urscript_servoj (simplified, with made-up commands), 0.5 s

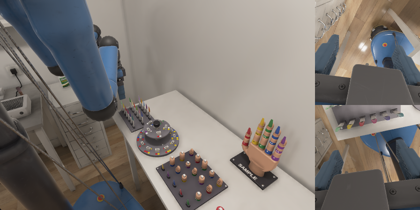R joints -50 9 103 0 -112 66, 337 89 186, 0 0 -100, -28 -96 0, 94. L joints 30 11 98 0 -109 -25, 444 425 173, 0 0 -100, 9 -100 0, 94. Torso joints 814. Base. Camera -40 -596 634, 55 60 -58, 71 -70 -5
right: servoj([-0.8722, 0.1502, 1.8056, -0.0015, -1.9582, 1.1587])
right: rq_move(1)
left: servoj([0.5217, 0.1955, 1.7032, -0.0020, -1.8975, -0.4361])
left: rq_move(1)
set_torso([0.814])
set_base([0.000, 0.000, 0.0000])

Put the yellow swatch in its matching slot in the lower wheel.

right: servoj([-0.8681, 0.2042, 1.7332, 0.0021, -1.9405, 1.8693])
right: rq_move(105)
left: rq_move(0)
set_base([0.000, 0.000, -0.0002])
